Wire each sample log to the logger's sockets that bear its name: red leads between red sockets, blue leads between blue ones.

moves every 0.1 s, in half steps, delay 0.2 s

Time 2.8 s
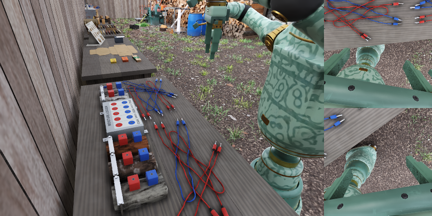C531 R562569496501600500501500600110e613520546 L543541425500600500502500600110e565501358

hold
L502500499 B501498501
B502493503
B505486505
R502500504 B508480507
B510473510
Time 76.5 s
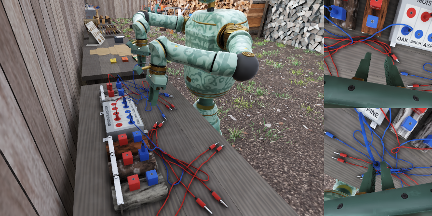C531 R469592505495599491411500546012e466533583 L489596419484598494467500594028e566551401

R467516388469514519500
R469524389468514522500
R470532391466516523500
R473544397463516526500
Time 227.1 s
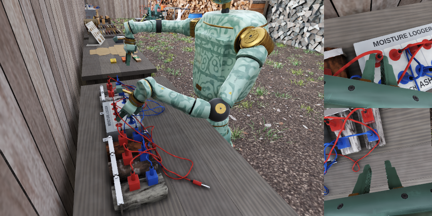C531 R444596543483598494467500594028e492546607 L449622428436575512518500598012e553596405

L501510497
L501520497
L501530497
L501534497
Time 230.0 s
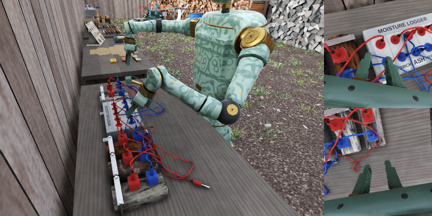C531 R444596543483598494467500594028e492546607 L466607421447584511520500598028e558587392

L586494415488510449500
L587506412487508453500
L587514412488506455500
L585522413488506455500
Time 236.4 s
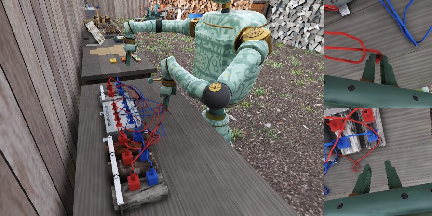C531 R444596543483598494467500594028e492546607 L504622455493600502525500597012e546574393

L470416510503496514500
L447412518505494522500e474462506
L427420523507494527500e473478518
L412438528506494530500e468490528
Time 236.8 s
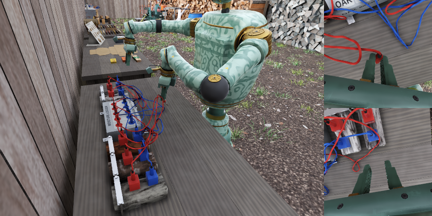C531 R444596543483598494467500594028e492546607 L497607457483598504523500597012e541565393

L402452530505494528500e466500538
L396464532505494528500
L393474533505494528500
L391488534505494528500
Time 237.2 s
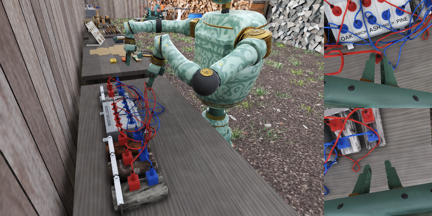C531 R444596543483598494467500594028e492546607 L477596463464593507518500598012e534564400

L391498534503494529500
L393510533503494529500
L397522534504494531500
L403538531502494532500
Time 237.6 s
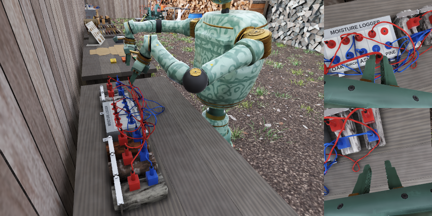C531 R444596543483598494467500594028e492546607 L454595470447584507514500599012e528568413

L410552528502494532500
L430568525503496527500
L449578519502496521500
L472566510501498513500
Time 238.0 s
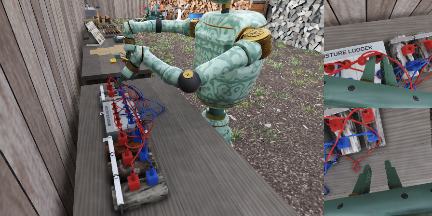C531 R444596543483598494467500594028e492546607 L435605476431572506509500600012e526575424

L489548505
L498528501
hold
hold
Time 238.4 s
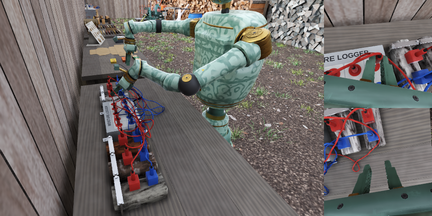C531 R444596543483598494467500594028e492546607 L431616477427568506508500600012e527580428

L502500499498500501500
hold
hold
L503506501
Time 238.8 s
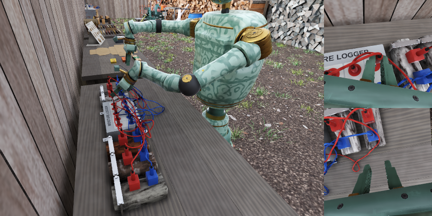C531 R444596543483598494467500594028e492546607 L431616477427568506508500600012e527580428

L503514501
L502518499
L500520500
L500520500
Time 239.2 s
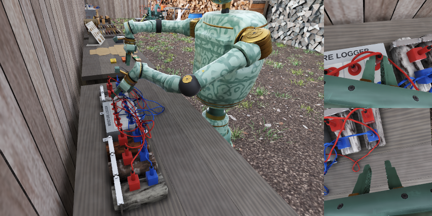C531 R444596543483598494467500594028e492546607 L431618477427568505508500600012e528581429

L501518502
L500514500
hold
hold
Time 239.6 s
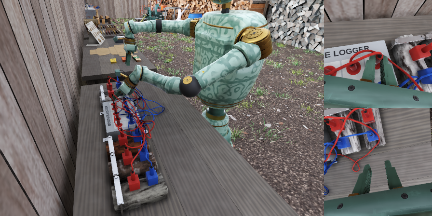C531 R444596543483598494467500594028e492546607 L431622477427568506508500600012e529582429

L500510500
L500520500
L500528500
L499532498
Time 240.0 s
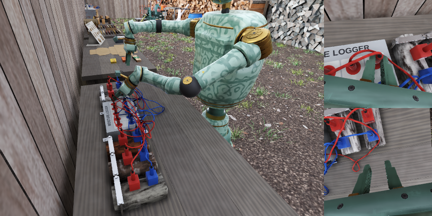C531 R444596543483598494467500594028e492546607 L431623477426568506508500600012e529583430

L499536498e502504506
L499540498e500502506
L499532498
hold
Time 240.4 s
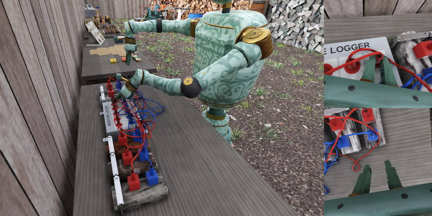C531 R445596543483598494467500594028e492546607 L431627477426567506508500600012e529583430

hold
hold
L499512498
L499504498500500496516
L500502500
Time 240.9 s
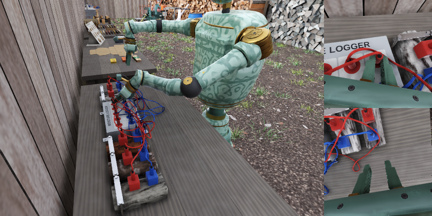C531 R445596543483598494467500594028e492546607 L431627477426567506508500600012e529583430

hold
L502496504
L502496504
L512488504
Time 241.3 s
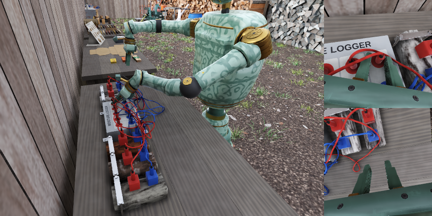C531 R444596543483598494467500594028e492546607 L431627477427568506508500600027e529583430

L527474502
L544456501
L561442501501500502513
L567434500
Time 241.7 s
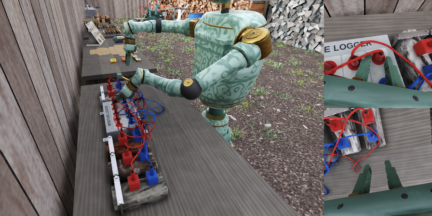C531 R444596543483598494467500594028e492546607 L436623477427568506508500600028e531584426

L565434501502500499517e514498462
L565434510e509494475
L567434522e502496490
L568440535
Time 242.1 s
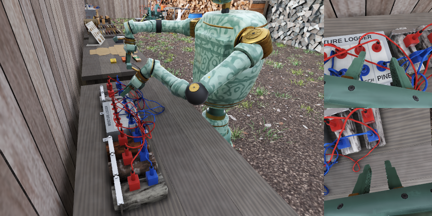C531 R444596543483598494467500594028e492546607 L450609477427568506508500600050e534584418

L564450541
L552464537
L538476530
L519488516
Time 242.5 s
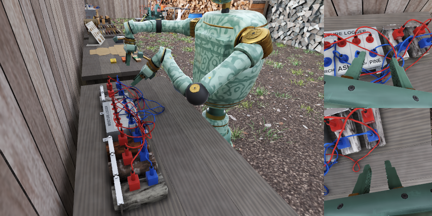C531 R444596543483598494467500594028e492546607 L463599485427568506508500600050e534586420

hold
hold
hold
hold
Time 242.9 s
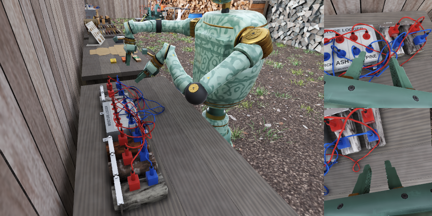C531 R444596543483598494467500594028e492546607 L465598487427568506508500600050e534586422

hold
hold
hold
hold
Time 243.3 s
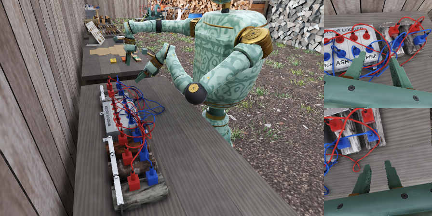C531 R444596543483598494467500594028e492546607 L465598487427568506508500600050e534586422

hold
hold
hold
hold
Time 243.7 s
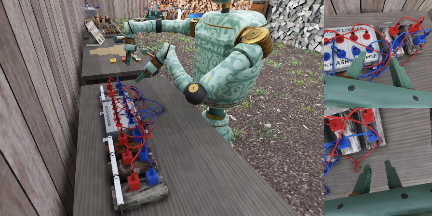C531 R444596543483598494467500594028e492546607 L465598487427568506508500600050e534586422

done
